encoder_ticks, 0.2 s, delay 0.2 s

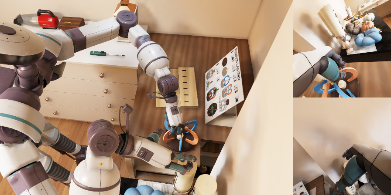R joints 68 48 -12 136 44 -106 104, 635 -257 526, 53 53 -66, 69 -72 -2, 119, tips 21 -14 152, 30 130 154, 6 130 155. L joints 100 45 -96 107 83 -41 -4, 658 33 141, -1 -4 -100, -41 91 -4, 1, tips 22 -47 153, 34 -69 154, 9 -69 154. Torso joints 503. Base. Camera 574 -627 1253, -4 62 -79, 100 3 -3
2819,2590,1916,3593,2554,845,3227,119,21,-14,152,30,130,154,6,130,155,3185,2564,952,3269,2997,1587,2000,1,22,-47,153,34,-69,154,9,-69,154,503,0,0,2048

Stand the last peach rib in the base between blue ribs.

2819,2590,1916,3593,2554,845,3228,119,21,-14,152,30,130,154,6,130,155,3185,2565,952,3269,2997,1587,2000,5,22,-45,152,34,-72,155,10,-71,154,503,0,0,2048
